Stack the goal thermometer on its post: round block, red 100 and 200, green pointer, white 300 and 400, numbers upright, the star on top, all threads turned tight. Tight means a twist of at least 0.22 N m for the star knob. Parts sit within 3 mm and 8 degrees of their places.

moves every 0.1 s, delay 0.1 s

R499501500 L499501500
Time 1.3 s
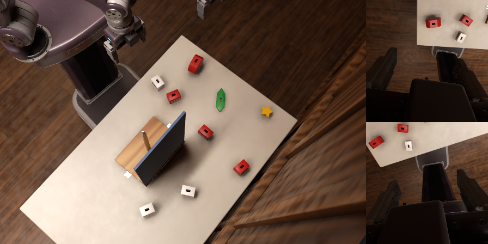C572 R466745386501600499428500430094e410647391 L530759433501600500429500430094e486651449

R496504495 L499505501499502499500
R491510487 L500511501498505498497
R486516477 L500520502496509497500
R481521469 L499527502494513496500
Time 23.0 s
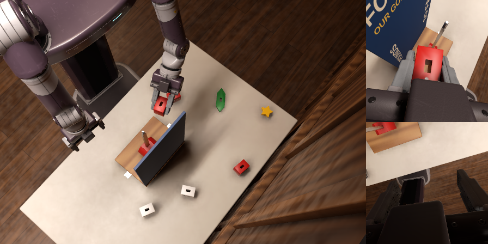C572 R432783328500600500429500430094e416663353 L484791351472571435408500539040e483691416

L470486465500517500500
L475490471500515500500
L483498480499510500500
L490506488499506500500
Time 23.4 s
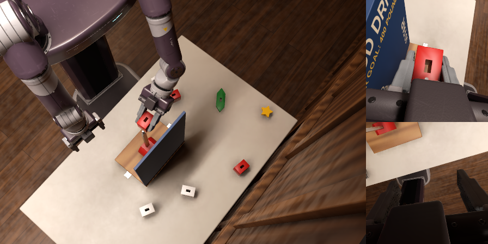C572 R432783328500600500429500430094e416663353 L473786337458571444420500560040e481691406

L495510495
L498509499
L499506501
hold
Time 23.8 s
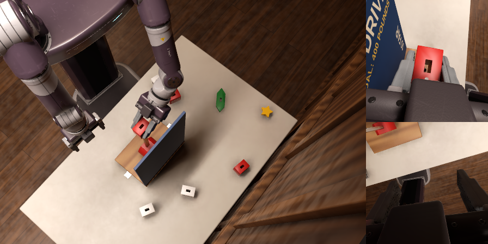C572 R432783328500600500429500430094e416663353 L471790334456571445422500562040e482694404

Le504494490
hold
L500501501500501500500
hold
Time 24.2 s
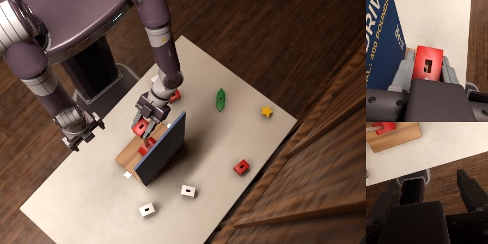C572 R432783328500600500429500430094e416663353 L471790334456571445422500562040e482694404

hold
hold
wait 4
Re500499502 L499503501499499498500e500496495
L499506501497499497500e499498497
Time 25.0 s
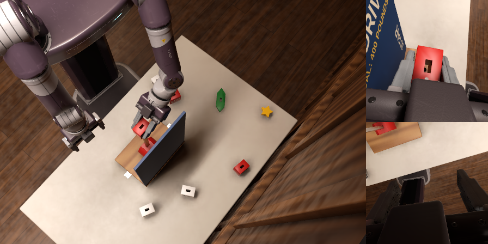C572 R432783328500600500429500430094e416663353 L471790334456571445422500563040e482693403

L499508501498499497500e498502499
L499507501499500498500e499504499
L500506501
L500507501
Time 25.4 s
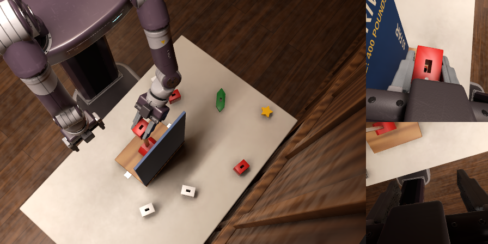C572 R432783328500600500429500430094e416664354 L471793335459571443422505562040e482695402

L500505501
hold
hold
L499505502
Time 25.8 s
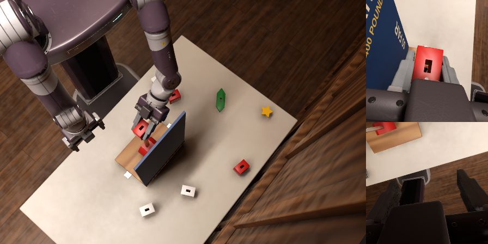C572 R432783328500600500429500430094e416664354 L471794335459571443422505562040e482696402

L499510502
L499512502
L498511502
L498508502
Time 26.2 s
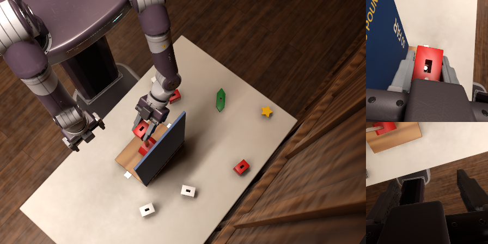C572 R432783328500600500429500430094e416664354 L471798334459571443421505562040e482699401

hold
hold
hold
L499510502501500501500
L499520502502500502500
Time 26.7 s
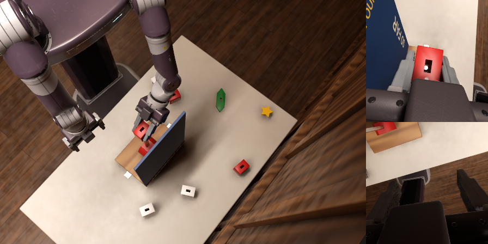C572 R432783328500600500429500430094e416664354 L471799334459571443421505562040e482700400

L499529502502500502500
L499534502
L499540502500500501500
L499543502
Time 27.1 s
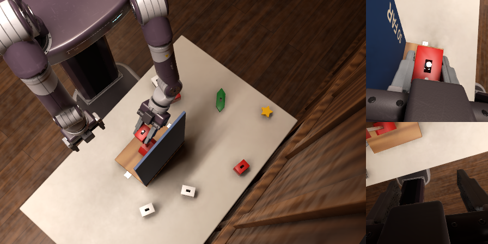C572 R432783328500600500429500430094e416664354 L471811334458571444421502562040e484712397

L500545502
L499544502
L499543502
L499540503
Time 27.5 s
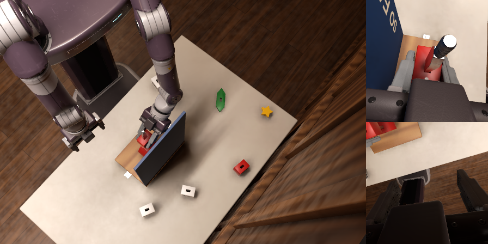C572 R432783328500600500429500430094e416664354 L471829334457571444421501562040e485730395

L499533503
L499524503
L499516503
L499511503500500500515
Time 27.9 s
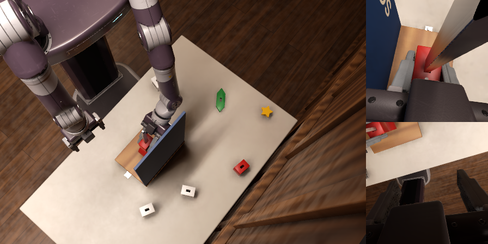C572 R432783328500600500429500430094e416664354 L471841334457571444421502562040e485740396

L499507503
hold
hold
hold
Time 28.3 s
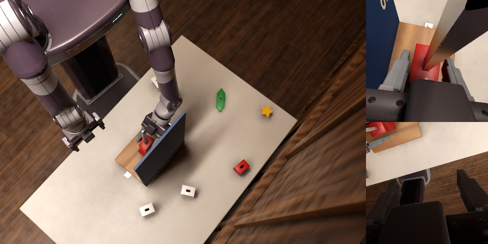C572 R432783328500600500429500430094e416664354 L471843335457571444421502562055e485741396

hold
L505491507501501500500
L511482515
L518472523500502501500
L522469530500505501503
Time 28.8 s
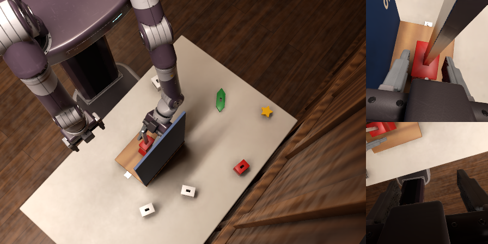C572 R432783328500600500429500430094e416664354 L474838339457571445422501562055e489733398

L526476538501509501500
L527488544501511501504e530486522
L526504547500511501500e530502523
L525517547500511500500
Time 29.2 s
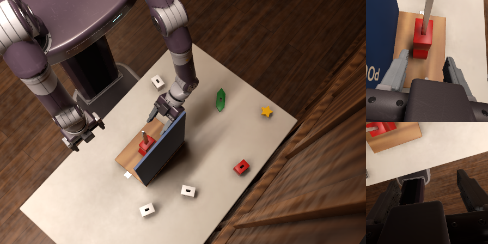C572 R432783328500600500429500430094e416664353 L485830355450571450430500571059e500727406

L524525547500511500500
L523526547500510500500
L523527547500510500500
L524527546500510500504
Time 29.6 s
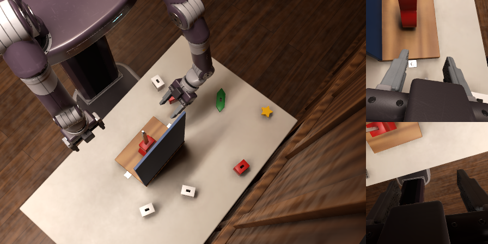C572 R432783328500600500429500430094e416664354 L494839374443571458441500581059e511736416

L524527545500510500500
L522525543501509500500
L518521536501508500500
L513516527500506499500
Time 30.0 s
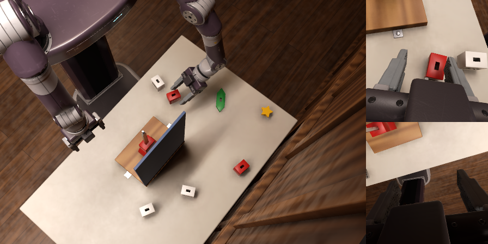C572 R432783328500600500429500430094e416664354 L504849392437570466452500588063e518747426

L509511518500504499500
L506507512
L503504506501501499500
hold
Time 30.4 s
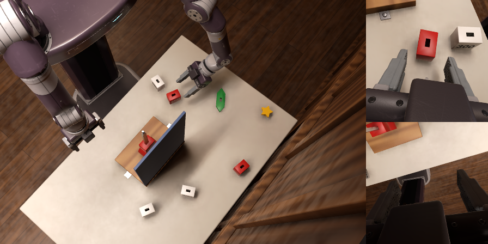C572 R432783328500600500429500430094e416664354 L507853399436570469456500590063e520750430

L499501500500501500500
hold
hold
hold
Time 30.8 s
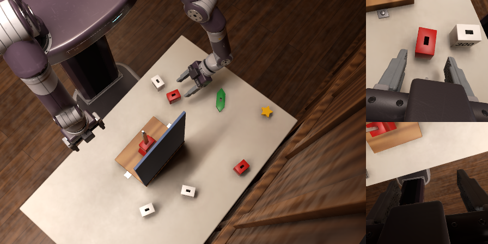C572 R432783328500600500429500430094e416664354 L507854399436571470457500590063e520751430

hold
L500501500
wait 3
L492507496
L485514492
L480520489
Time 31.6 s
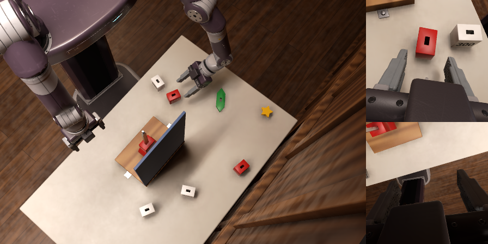C572 R432783328500600500429500430094e416664354 L505855398436571470457500590063e518753428

L479521488500499499494
L481519491
L486515494500499500496
L490511496
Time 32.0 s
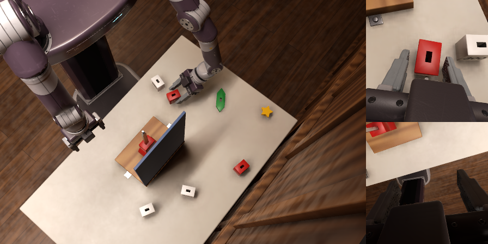C572 R432783328500600500429500430094e416664354 L498863393436571470457500590053e513760425

L494507497
L497504499
hold
hold
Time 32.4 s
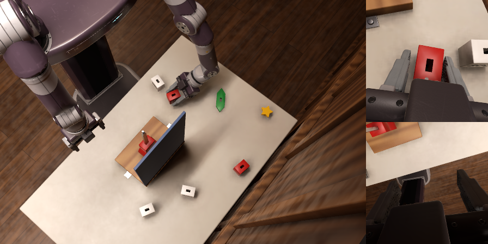C572 R432783328500600500429500430094e416664354 L496865392436571469456500590053e512762424

L499501501500500500493
hold
hold
L500500500500500500493
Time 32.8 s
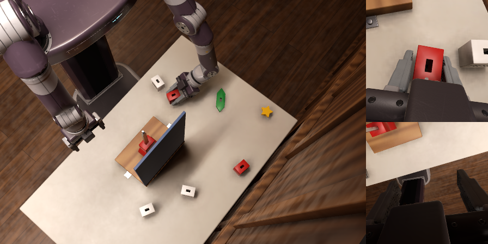C572 R432783328500600500429500430094e416664354 L495865392436571470456500590046e511762424

hold
L500501500500500500493
hold
L499501501499500500493
